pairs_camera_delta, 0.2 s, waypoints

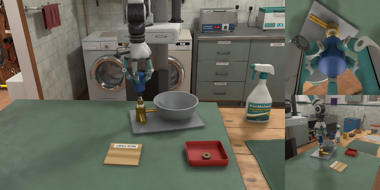R -14 -69 1026, 4 91 41, 24 -41 88, 37, tips 0 -27 146, 25 -9 146, 16 22 146, -16 21 146, -26 -8 146. Base. Camera 568, -4 -91 -41

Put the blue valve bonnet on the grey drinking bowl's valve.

position x=+1 y=+5 z=+3 grip=-15 thumb thumb_x=+0 thumb_y=+12 thumb_z=-6 index index_x=-15 index_y=+6 index_z=-7 middle middle_x=-10 middle_y=-14 middle_z=-9 ring ring_x=+10 ring_y=-13 ring_z=-9 little little_x=+16 little_y=+4 little_z=-7
